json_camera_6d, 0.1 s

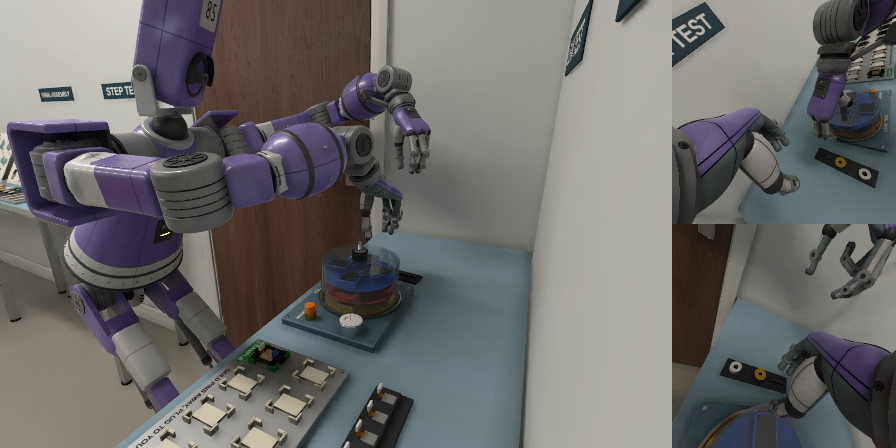R 95 14 790, 1 95 32, 76 -21 62, 46, tips 15 16 124, 24 77 125, 6 77 125, -10 40 65. L 172 -140 858, 1 95 31, -37 -29 89, 48, tips 15 -15 124, 24 -78 125, 6 -78 125, -10 -40 66. Base. Camera 1193, -2 -95 -31
{"right": {"position": [0.095, 0.014, 0.790], "rotation": [-0.656, -0.235, 0.718, 0.755, -0.211, 0.621], "gripper": 0.046, "thumb": [0.015, 0.016, 0.124], "index": [0.024, 0.077, 0.125], "middle": [0.006, 0.077, 0.125], "ring": [-0.010, 0.040, 0.065]}, "left": {"position": [0.172, -0.140, 0.858], "rotation": [-0.931, 0.127, -0.343, -0.365, -0.287, 0.886], "gripper": 0.048, "thumb": [0.015, -0.015, 0.124], "index": [0.024, -0.078, 0.125], "middle": [0.006, -0.078, 0.125], "ring": [-0.010, -0.040, 0.066]}, "base": [0.000, 0.000, 0.000]}

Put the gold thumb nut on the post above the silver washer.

{"right": {"position": [0.119, 0.044, 0.843], "rotation": [-0.713, -0.208, 0.670, 0.701, -0.235, 0.673], "gripper": 0.046, "thumb": [0.015, 0.016, 0.124], "index": [0.024, 0.077, 0.125], "middle": [0.006, 0.077, 0.125], "ring": [-0.010, 0.040, 0.066]}, "left": {"position": [0.172, -0.140, 0.858], "rotation": [-0.931, 0.127, -0.343, -0.365, -0.286, 0.886], "gripper": 0.048, "thumb": [0.015, -0.015, 0.124], "index": [0.024, -0.078, 0.125], "middle": [0.006, -0.078, 0.125], "ring": [-0.010, -0.040, 0.065]}, "base": [0.000, 0.000, 0.000]}
